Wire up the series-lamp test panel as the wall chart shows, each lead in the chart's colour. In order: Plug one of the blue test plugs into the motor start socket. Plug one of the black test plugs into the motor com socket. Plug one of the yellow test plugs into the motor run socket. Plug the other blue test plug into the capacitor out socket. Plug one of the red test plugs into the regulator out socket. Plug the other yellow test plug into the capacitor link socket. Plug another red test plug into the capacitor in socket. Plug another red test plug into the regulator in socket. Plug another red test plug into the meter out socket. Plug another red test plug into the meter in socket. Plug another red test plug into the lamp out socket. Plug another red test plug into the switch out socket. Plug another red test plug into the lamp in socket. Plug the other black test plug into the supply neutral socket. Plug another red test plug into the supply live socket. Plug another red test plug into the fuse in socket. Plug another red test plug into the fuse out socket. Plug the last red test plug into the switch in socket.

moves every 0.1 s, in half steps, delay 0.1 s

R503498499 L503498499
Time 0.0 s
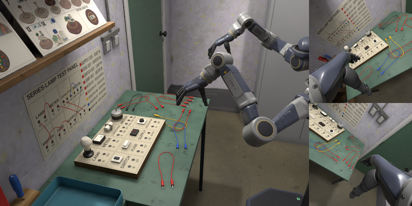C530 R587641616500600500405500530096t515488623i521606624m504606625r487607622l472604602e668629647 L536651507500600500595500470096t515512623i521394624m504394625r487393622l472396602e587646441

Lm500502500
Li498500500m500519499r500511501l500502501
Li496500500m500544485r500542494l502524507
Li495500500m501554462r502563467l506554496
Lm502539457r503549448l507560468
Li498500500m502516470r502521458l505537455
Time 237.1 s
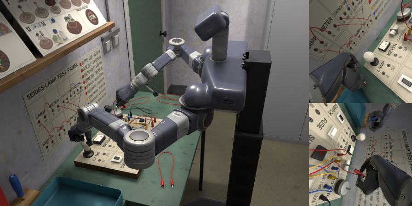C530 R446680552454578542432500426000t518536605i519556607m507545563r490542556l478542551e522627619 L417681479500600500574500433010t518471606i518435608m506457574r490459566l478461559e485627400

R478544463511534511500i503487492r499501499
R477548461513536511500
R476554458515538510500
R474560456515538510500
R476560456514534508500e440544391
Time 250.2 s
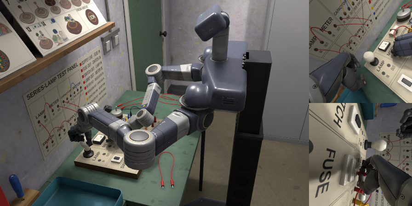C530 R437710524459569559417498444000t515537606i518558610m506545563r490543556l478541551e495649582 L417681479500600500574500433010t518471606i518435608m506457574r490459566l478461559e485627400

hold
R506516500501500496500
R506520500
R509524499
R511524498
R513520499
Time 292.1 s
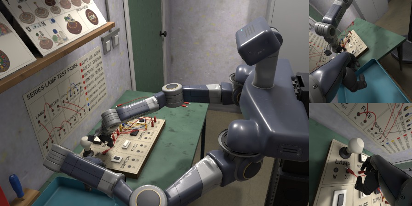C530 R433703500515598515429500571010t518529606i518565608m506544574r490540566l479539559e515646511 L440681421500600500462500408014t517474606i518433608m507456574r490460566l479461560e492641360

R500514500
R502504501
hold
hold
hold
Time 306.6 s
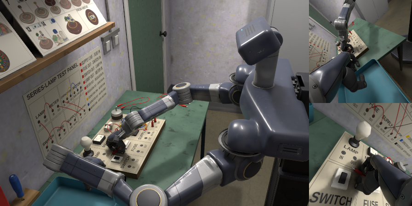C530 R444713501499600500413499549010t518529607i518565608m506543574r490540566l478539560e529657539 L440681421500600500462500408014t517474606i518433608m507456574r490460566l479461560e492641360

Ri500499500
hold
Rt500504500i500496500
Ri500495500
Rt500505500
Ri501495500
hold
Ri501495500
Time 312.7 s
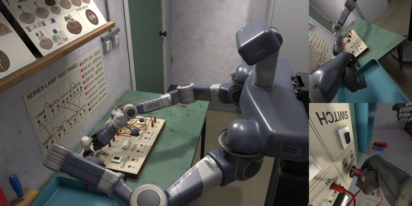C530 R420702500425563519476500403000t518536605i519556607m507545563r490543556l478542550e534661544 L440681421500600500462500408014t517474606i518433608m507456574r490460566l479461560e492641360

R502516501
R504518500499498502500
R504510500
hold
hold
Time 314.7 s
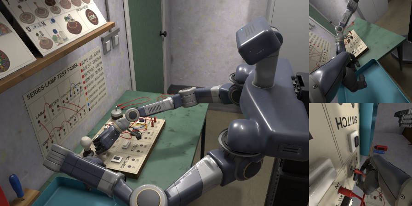C530 R422706499423561517479499402000t516536605i518556608m507545563r490543556l478542550e537665544 L440681421500600500462500408014t517474606i518433608m507456574r490460566l479461560e492641360

R506492500503498499500
R502494501
R496496499
R498498499
R503500499
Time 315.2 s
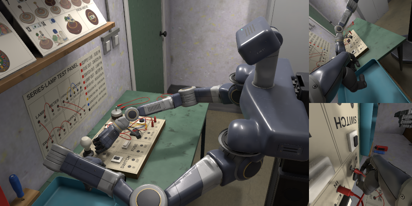C530 R421705499423561517479500402000t517536605i519556608m507545563r490543556l478542550e536664544 L440681421500600500462500408014t517474606i518433608m507456574r490460566l479461560e492641360

R508502501
R512502503
R512504503
R508508501
R506510500
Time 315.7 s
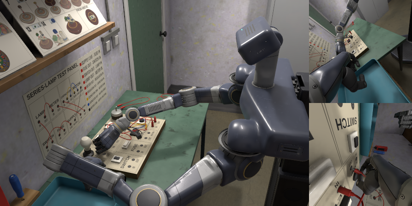C530 R422706499422561517479500402000t517536605i518556608m507545563r490543556l478542550e537665545 L440681421500600500462500408014t517474606i518433608m507456574r490460566l479461560e492641360

hold
hold
R507498503e497492503
R506490502500500500500
R500490500
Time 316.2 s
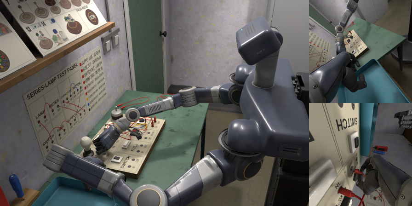C530 R422706499423561517479500402000t517536605i518556608m507545563r490543556l478542550e537663545 L440681421500600500462500408014t517474606i518433608m507456574r490460566l479461560e492641360

R494492498
R497496497
R503502499
R508504501
R512502503
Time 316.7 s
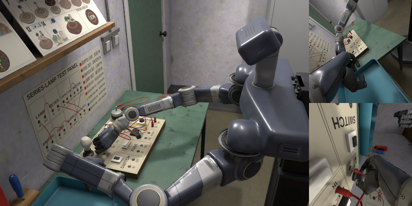C530 R422705498423561517479500402000t517536605i519556608m507545563r490543556l478542550e536664545 L440681421500600500462500408014t517474606i518433608m507456574r490460566l479461560e492641360

R512504503
R508508501
hold
R504508500
hold
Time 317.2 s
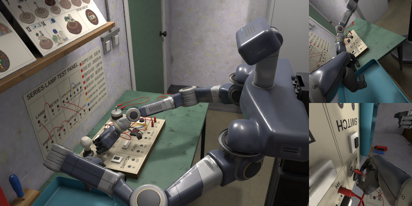C530 R422706498422561517479500402000t516536605i518556608m507545563r490543556l478542550e537664545 L440681421500600500462500408014t517474606i518433608m507456574r490460566l479461560e492641360

hold
R511504500
R516502498500500496500t503513494
R520504497498500493500t503512494i503487492
R522504498499498491500t503511495i503488493
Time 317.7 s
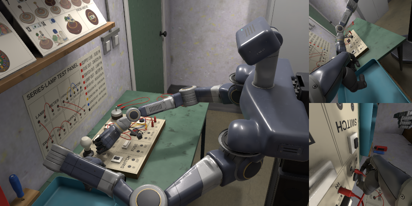C530 R424705498423562517478499402000t516536605i518556608m507545563r490543556l478542550e537663546 L440681421500600500462500408014t517474606i518433608m507456574r490460566l479461560e492641360

R524506499499498487500t503510495
R523508501498500484500
R517510500498500489500i503489493
Rt502510495
Rt502509496
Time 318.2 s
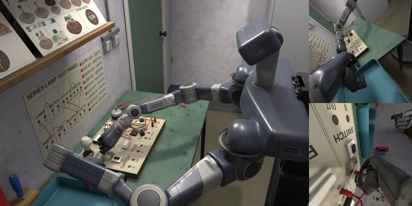C530 R428706497429569515479499402000t516536605i524557609m507545563r490543556l478542550e537661547 L440681421500600500462500408014t517474606i518433608m507456574r490460566l479461560e492641360

Rt502507497i496493496
Rt501505498i496496499
hold
Rt502506498i500493497
R502496501501500498500t503509496i502491495
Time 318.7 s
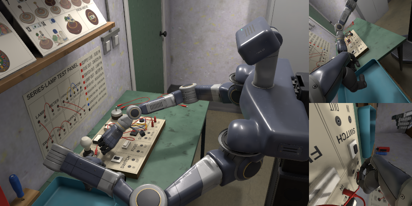C530 R428707498430569515479500402000t516541604i519551606m507545563r490543556l478542550e538661547 L440681421500600500462500408014t517474606i518433608m507456574r490460566l479461560e492641360

R497494501497500490500t503512494i503488493
R497492501496500488500m500501499
R500494500t502508496i502492495m500501498r500501498l500501499
Rt502503499i501497498m500501497l500501498
Rt501500500i500500499m500500499l500500499
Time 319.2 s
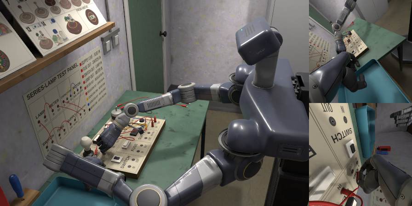C530 R427706498434574514479500402000t516541605i519550607m507546561r490544555l478543550e535659546 L440681421500600500462500408014t517474606i518433608m507456574r490460566l479461560e492641360

Rt501498502i500502501m500500501r500499501l500499501
R504496501t501488510i498513511m500499505r500500503l501498503
R502492501t499469518i496533518m500499507r500497508l501497506
R502490501t498463515i496540514m500498510r500497509l501497508
R503488499t499473507i498528505m499499508
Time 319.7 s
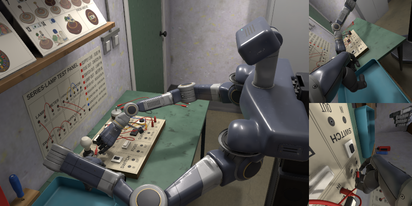C530 R427705498434574514479500402036t516512623i515583626m507544568r490541562l478539555e535659546 L440681421500600500462500408014t517474606i518433608m507456574r490460566l479461560e492641360

R504486500t499485502i500512500m499500506r500500504
R506486500m500500503r500500502l501500502
R509484499t499496500
R513484499t499499500i500499500
R516484498
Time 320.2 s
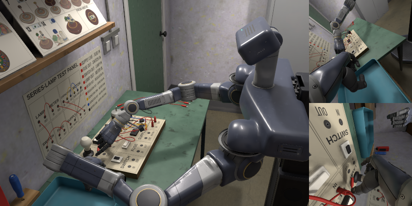C530 R429701498434574514479500402056t515498625i515595626m506543574r490540566l479539559e536657548 L440681421500600500462500408014t517474606i518433608m507456574r490460566l479461560e492641360

R515484500t500501500
R513484499
R514484497
R514486497
R513488499
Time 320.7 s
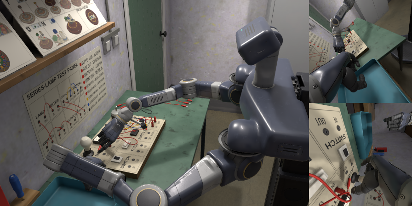C530 R432697497434574514479500402055t515499625i515594626m506543574r490540566l479539559e538655550 L440681421500600500462500408014t517474606i518433608m507456574r490460566l479461560e492641360

R511490500
R507492498
hold
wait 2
R504498500
hold
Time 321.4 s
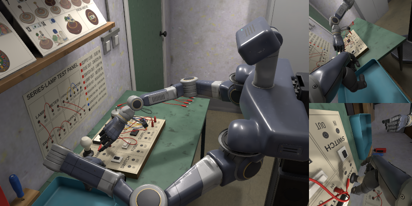C530 R433696497434574514479500402055t515499625i515594626m506543574r490540566l479539559e539654551 L440681421500600500462500408014t517474606i518433608m507456574r490460566l479461560e492641360

hold
hold
hold
R503478499t500501500i500498500e494484500
R503454497t501506498i500491492e492466503
R500426500t501510492i500489488
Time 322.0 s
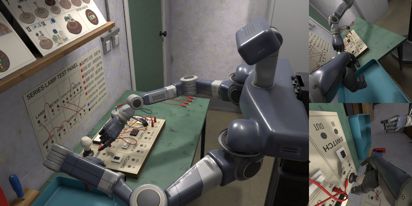C530 R433691496434574514479500402050t515501624i515589624m506543574r490540566l479539559e538650552 L440681421500600500462500408014t517474606i518433608m507456574r490460566l479461560e492641360

R498410506501504498500t500512486i501489483
R494416509498516493500t500510485i501490489
R492438510496526488500t501511490i501490495e481438488
R492460510495532485500t501512495i501490499e481442484 Le499498504
R494474510493534484500i501495500e483452483
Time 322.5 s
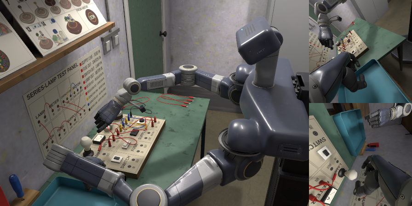C530 R431673499443579523463500407021t516520607i517570608m506543574r490540566l479539559e535635551 L440681421500600500462500408014t517474606i518433608m507456574r490460566l479461560e492640360

R494484509491536484500t501509499i501495500
R494488509489538483500t500500499i500498499
R494492509488540482500t500502498i501492497m500500498r500500498l500501498
R494494510487540484500t501500500i500498500m499500500r500500501l500501500
R494500510486542486500t501502500r500500501l500500501e482480474
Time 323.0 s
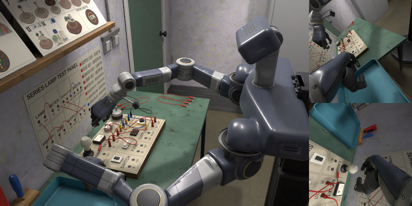C530 R430671502467590530432500426011t517527606i518563606m506543573r490540565l479539558e530627545 L440681421500600500462500408014t517474606i518433608m507456574r490460566l479461560e492640360

R493504512484542485500t500503500i500498500r500500501l500500501e484486474
R493508512482542486500t501510497i502490496m501500497r500500497l500500498e480492473
R494512510481542488500t500501501i500501501m501500500r500500499l501500500
R494516510480542490500t500498501i499504502r500500501l500500501
R496520511480542492500
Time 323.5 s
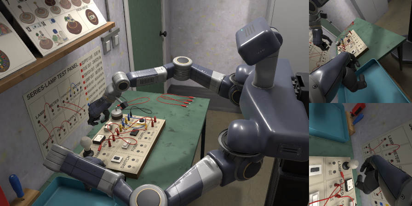C530 R428674504490597522409500459007t518531606i518563607m507543573r490540565l479539559e527625540 L440681421500600500462500408014t517474606i518433608m507456574r490460566l479461560e492641360

R496524511481542495500
R496528511481542495500
R496532511480542496500
R496538509479542498500e493512491
R496550509478538500500
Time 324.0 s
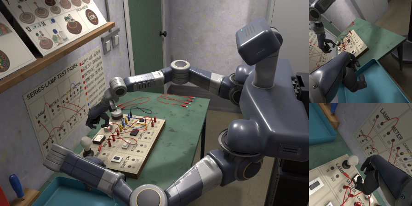C530 R426683506500600505400500498009t518529606i518564608m507543574r490540566l478539560e525628538 L440681421500600500462500408014t517474606i518433608m507456574r490460566l479461560e492641360

R496562509482534502500
R499572508489524502500
R499572504493512502500
R501556503
R502534501e497518492
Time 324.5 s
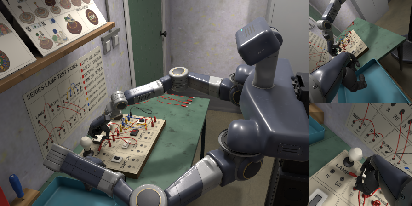C530 R425701508500600495401500517009t518529606i518564608m507543574r490540566l478539560e524637537 L440681421500600500462500408014t517474606i518433608m507456574r490460566l479461560e492641360

R502514501e495502491
Re498504495
R504498501
hold
hold
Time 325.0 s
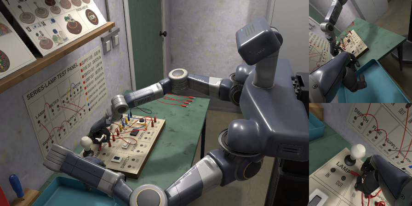C530 R425703508499600495401500516009t518529606i518564608m507543574r490540566l478539560e524638537 L440681421500600500462500408014t517474606i518433608m507456574r490460566l479461560e492641360

hold
R499512497504502500500
R495526496507502498500
R497530497
R502526501502500501500
R504520501
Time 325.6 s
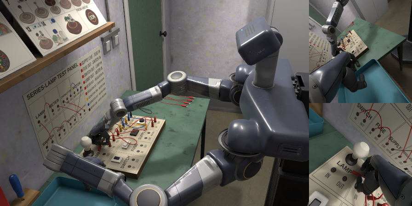C530 R424708507500600498402501517009t518529606i518564608m507543574r490540566l478539560e522641533 L440681421500600500462500408014t517474606i518433608m507456574r490460566l479461560e492641360

R504512501
hold
hold
hold
hold
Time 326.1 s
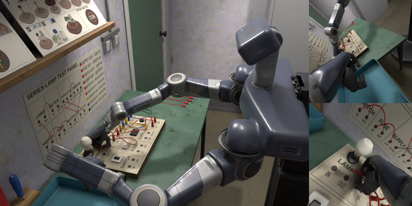C530 R424711507500600498402500517009t518529606i518564608m507543574r490540566l478539560e522642533 L440681421500600500462500408014t517474606i518433608m507456574r490460566l479461560e492641360

hold
R502502501t500505500i501495500
R501504503
Ri501495500
R504500501t500502500i500495500
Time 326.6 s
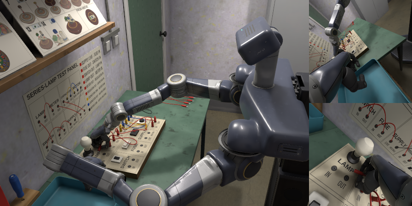C530 R424712508500600498402500517003t518534606i519560608m507543574r490540566l478539560e522643533 L440681421500600500462500408014t517474606i518433608m507456574r490460566l479461560e492641360

Ri500495500
Rt500500499i500497498r500500499
Rt501506496i502492495m500500498r500500497l500500498
Rt502512493i503488492m500500497l501500497
Rt502513493i503488492m500500497r500500497
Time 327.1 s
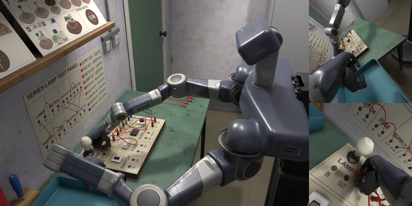C530 R424712508500600498402500517000t518535605i519556607m507543572r490540564l479539558e522643533 L440681421500600500462500408014t517474606i518433608m507456574r490460566l479461560e492641360

Rt501514493i503486492m500500497r500500497l501501497
R502494501t501516492i503484491m500500497r500500497
R502480501t502519490i504482488m500500497r500500497l500500498
R504460500t503519489i504482487m500500497r500500497l500500498e499474502
R515434495504496500500t503520488i504481486m500500497l500500498
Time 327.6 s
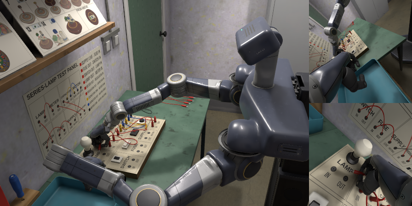C530 R424708507500600498402500517000t517535605i519555607m507543567r490540560l479540554e522640533 L440681421500600500462500408014t517474606i518433608m507456574r490460566l479461560e492641360

R525416491511488500500m500500497r500501497l500501498
R530430488520476499500
R529458488529464498500t503520489m500501498l500501498
R520480488533460498500r499501499e501474496
R513490490534460500500
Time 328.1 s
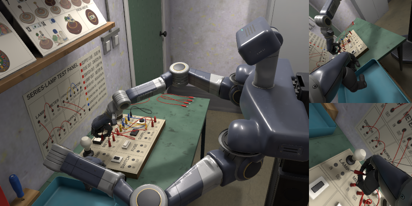C530 R430693505498598519400500493000t517536605i519555607m507544564r490541557l478541551e524629537 L440681421500600500462500408014t517474606i518433608m507456574r490460566l479461560e492641360

R506496490535458505500
R504500491533458509500m500501499r500502499
R498504493532458512500
R494508493531458514500e498502499
R491512494530458516500e498502499
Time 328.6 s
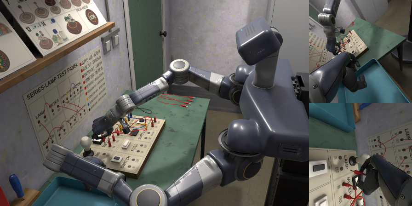C530 R428693504477587545411500454000t517536605i519555607m507545563r490543556l478541551e525627537 L440681421500600500462500408014t517474606i518433608m507456574r490460566l479461560e492641360

R488514493527458519500e499506502
R487518495524460520500
R489520496524462522500
R492524499520468521500
R494526498513474516500
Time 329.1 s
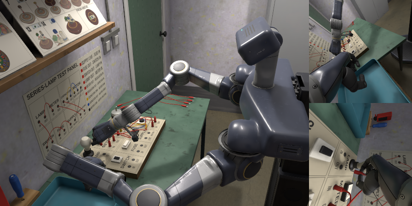C530 R423698502445568549433500426000t517536605i519555607m507545563r490543556l478541551e526631540 L440681421500600500462500408014t517474606i518433608m507456574r490460566l479461560e492641360

R498528495508482512500
R500528496505488509500
R501526496
R503520499
hold
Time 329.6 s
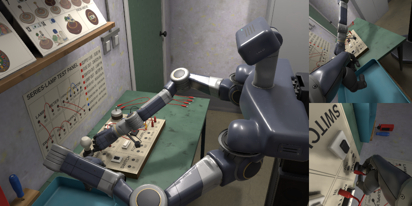C530 R422705501437562546441500419000t516536605i519555607m507545563r490543556l478541551e527640541 L440681421500600500462500408014t517474606i518433608m507456574r490460566l479461560e492641360

R504504500500500500500
hold
hold
R504498500500500500500
R505494498
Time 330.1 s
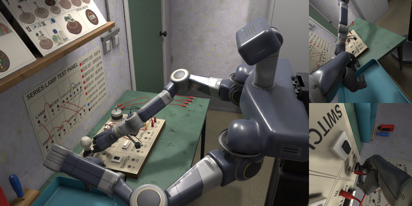C530 R422705501436562546441500419000t516536605i519555607m507545563r490543556l478541551e527641541 L440681421500600500462500408014t517474606i518433608m507456574r490460566l479461560e492641360

R509494495
R509494493
R509498495
R505502498
R506504500
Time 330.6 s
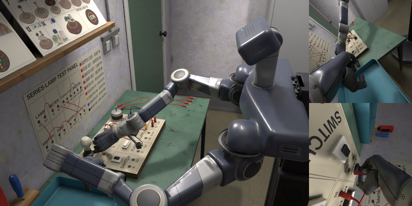C530 R423705500436562546441500419000t516536605i519555607m507545563r490543556l478541551e527641542 L440681421500600500462500408014t517474606i518433608m507456574r490460566l479461560e492641360

R509504499
R508506501
R506510500
hold
hold
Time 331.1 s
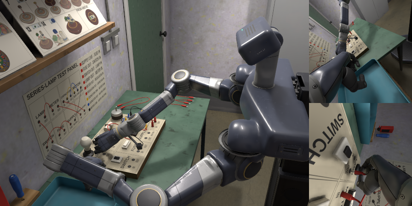C530 R424705499436561546441500419000t515536605i519556607m507545563r490543556l478541551e528642542 L441681421500600500462500408014t517474606i518433608m507456574r490460566l479461560e492641360

hold
R503500503
R504492501
R504492500
R503494499
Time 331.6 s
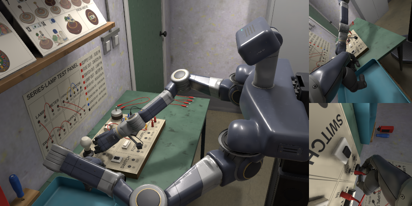C530 R424704499436562546441500419000t516536605i519555607m507545563r490543556l478541551e528641542 L440681421500600500462500408014t517474606i518433608m507456574r490460566l479461560e492641360

R503500499
R503504499
R506504500
R509504499
R508506501
